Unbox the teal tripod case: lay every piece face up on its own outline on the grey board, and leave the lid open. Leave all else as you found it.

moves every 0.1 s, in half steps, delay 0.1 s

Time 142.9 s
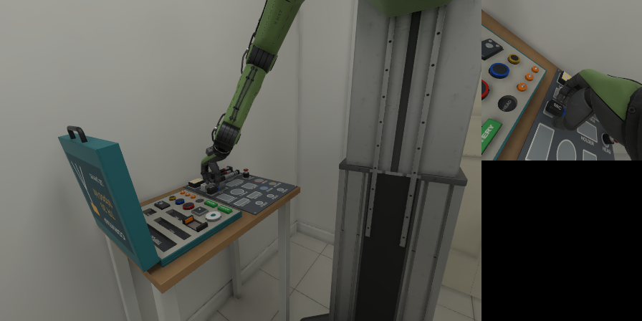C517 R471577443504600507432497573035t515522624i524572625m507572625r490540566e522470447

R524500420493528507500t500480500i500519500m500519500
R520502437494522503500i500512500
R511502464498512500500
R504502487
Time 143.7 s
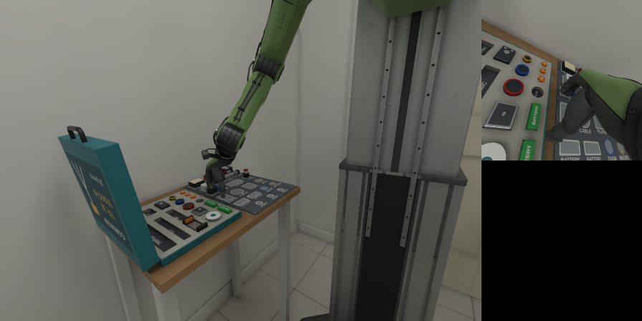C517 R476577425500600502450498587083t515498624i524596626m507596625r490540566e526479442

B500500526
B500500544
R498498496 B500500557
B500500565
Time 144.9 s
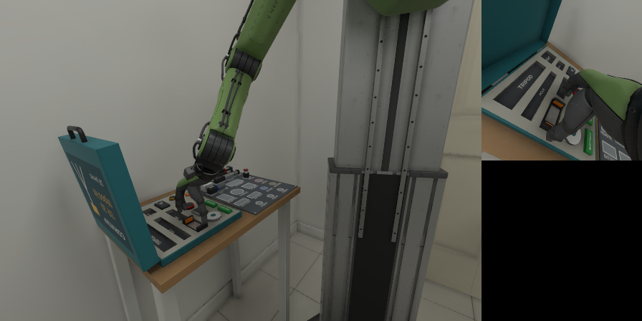C517 R464576385499600502424498565083t515498624i524596626m507596625r490540566e505479418

hold
hold
R500516500498502498500
R502530502
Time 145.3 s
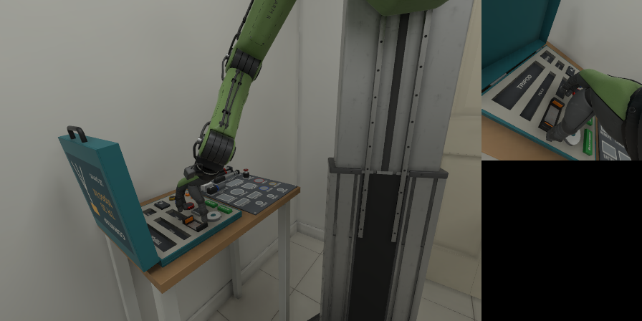C517 R464577386499600502425498566083t515498624i524596626m507596625r490540566e505479418

R502530502496502497500
R500518500498502498500
R500512500
R500508500
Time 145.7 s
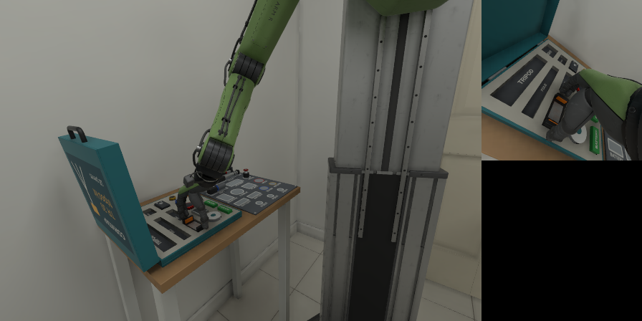C517 R464582386501600501426500567083t515498624i524596626m507596625r490540566e507482416

hold
hold
Rt500505500i500496500m500496500
Rt500506500m500495500
Rt500505500i500496500m500495500
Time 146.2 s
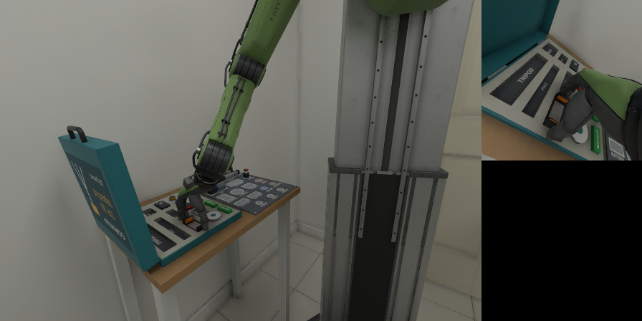C517 R464583386501600501426500567081t515499624i524595626m507595625r490540566e507483415

Rt500505500i500496500m500495500
Rt500505500i500496500m500495500
Rt499500500i500496500m499500500
Rt500504500i500499500m500499500r500500499
Rt500509500i500498500m500497499r500500498
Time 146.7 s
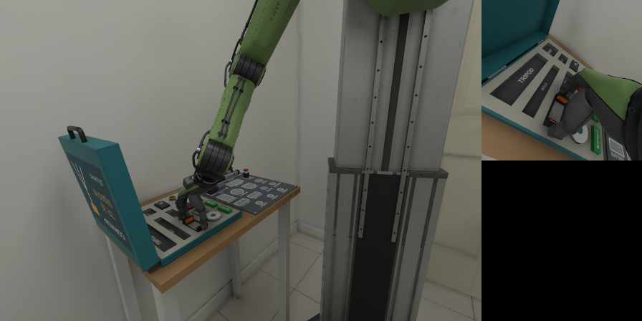C517 R464583386501600501426500567071t515503624i524590625m506590625r490540566e507483415

Rt501514500i500496500m500494499r500500497
Rr500500497
Rt500513500i500493500m500492500r500500497
Rr500500497
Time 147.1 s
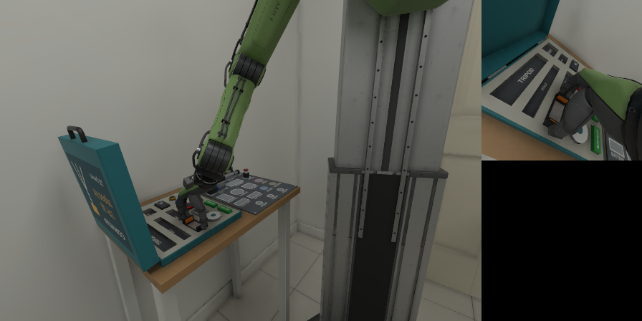C517 R464583386501600501426500567070t515505624i524590625m506590625r490541563e507483415

Rr500500497
hold
Rr500501497
hold
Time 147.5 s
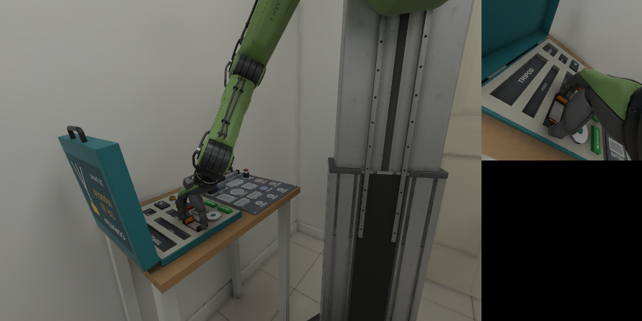C517 R464583386501600501426500567069t515505624i524589625m507589625r490541560e507483415

R500498500
R500494500t501513500r500501498
R500490500
R502486498500500502500
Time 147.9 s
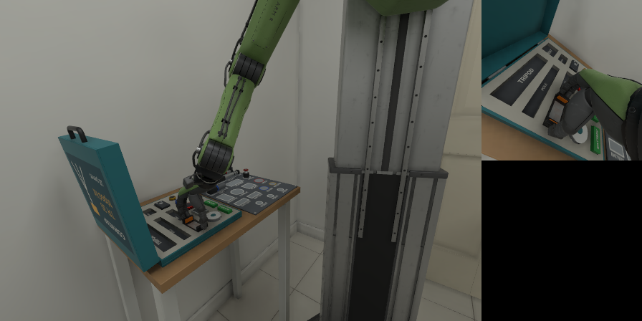C517 R464583386501600501426500567069t515505624i524589625m507589625r490542557e507483415

R502474500502498502500
R502460500501498504500
R502448500503496507500
R502446500503496507500
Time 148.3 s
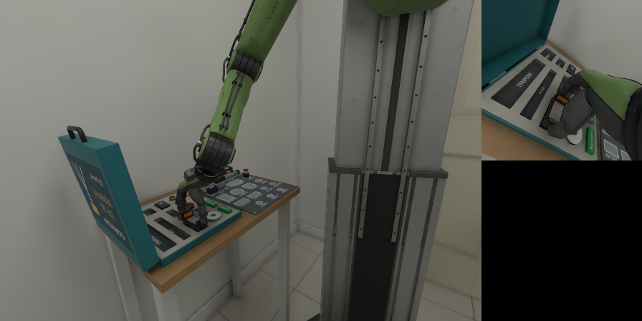C517 R464577386499600501425498566069t516505624i524589625m507589625r490542556e505479418

R502464500501498504500
hold
hold
hold
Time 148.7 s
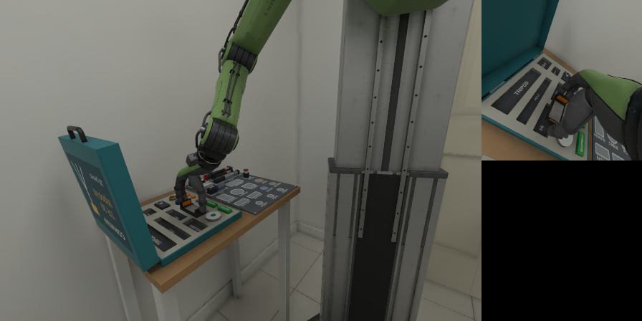C517 R464569386495600502424495565069t516505624i524589625m507589625r490542556e502474421

B500500498
B500500492
B500500482
R500500500 B500500472
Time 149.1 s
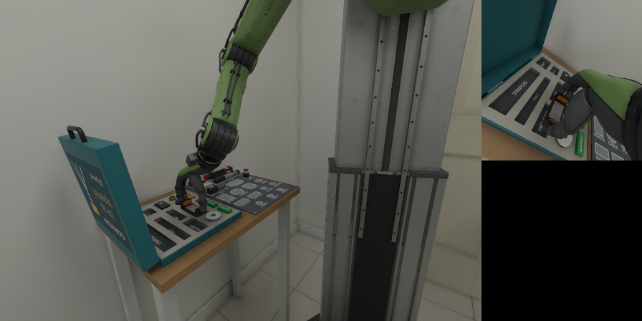C517 R464570388496600502425495566069t516505624i524589625m507589625r490542556e503474422

B500500462
R500500502 B500500454
B500500446
R502498502 B500500439
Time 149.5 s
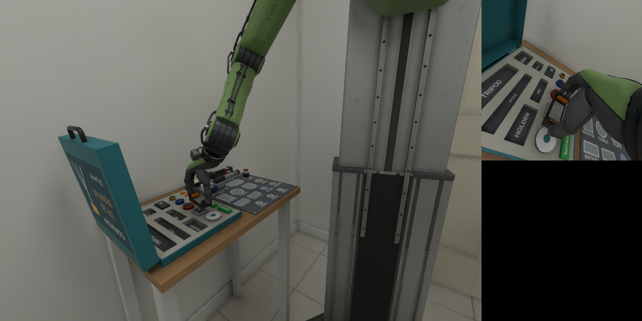C517 R467570402496600503433495574069t516505624i524589625m507589625r490542556e509474430

B500500432
B500500427
B500500423
B500500420
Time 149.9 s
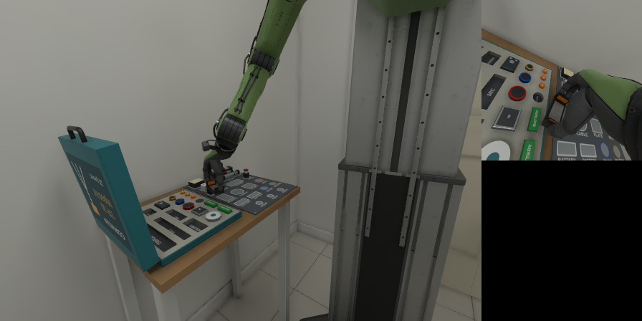C517 R477570426497600504449495586069t516505624i524589625m507589625r490542556e522474444

B500500418
B500500417
B500500416
B500500417
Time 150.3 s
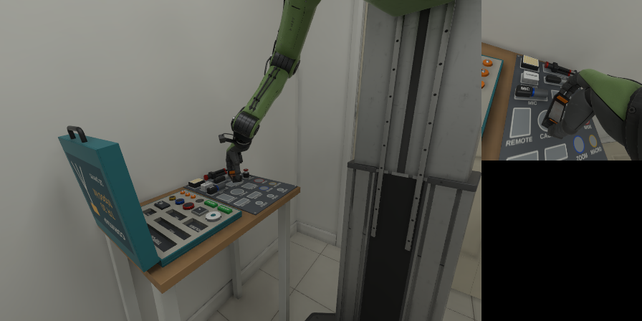C517 R494570450497600504472495596069t516505624i524589625m507589625r490542556e543474457

B500500420
R500500500 B500500423
B500500428
B500500433
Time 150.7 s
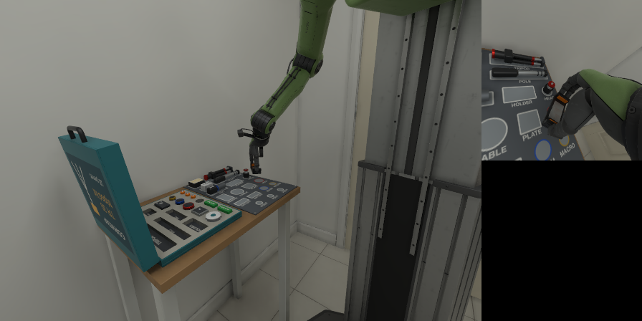C517 R516570470499600505495495600069t516505624i524589625m507589625r490542556e565474465

B500500440
B500500448
R499498499 B500500456
B500500465
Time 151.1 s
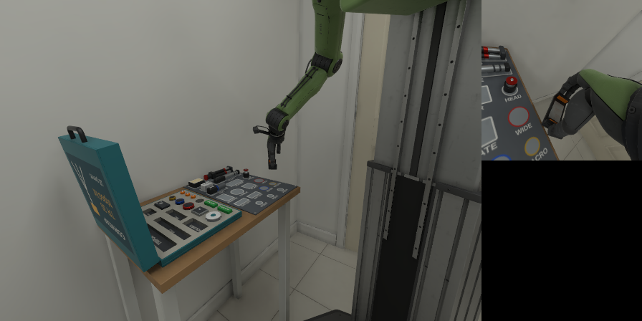C517 R535570480499600505512495599069t516505624i524589625m507589625r490542556e583474468

B500500474
R499500499 B500500483
hold
R498500499
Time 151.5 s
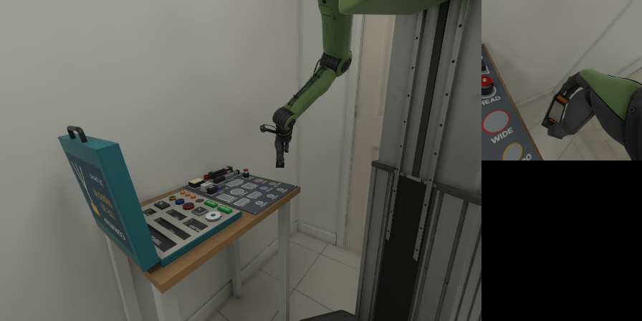C517 R543570483500600505519495598069t516505624i524589625m507589625r490542556e592474468

hold
hold
hold
hold
R483498495502502501500
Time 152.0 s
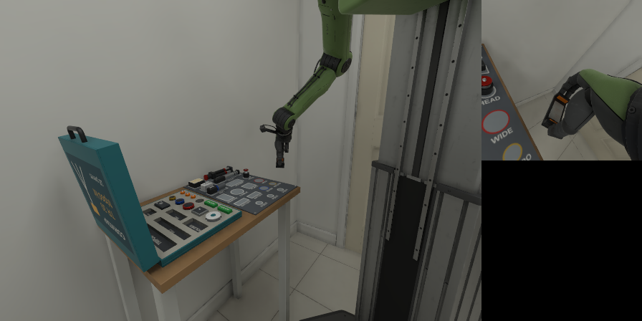C517 R542570483500600505518495598069t516505624i524589625m507589625r490542556e592474468

R463496491504506501500i498494500r500501500
R437498487506514500500
R418500484506520500500
R402500481504524501500
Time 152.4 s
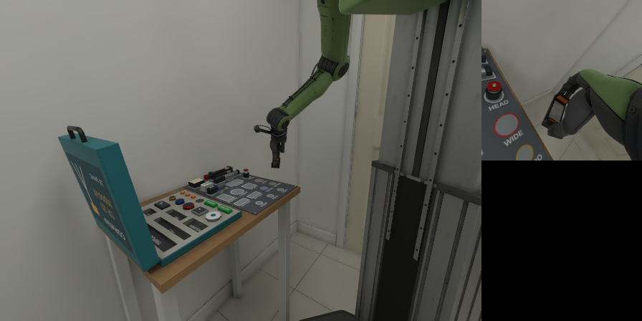C517 R535569482500600507523493597069t516505624i523589625m506589625r490543556e587479465

R395498480503526500500
R392500480500530500500
R392500480498530499500
R392502480494530500500
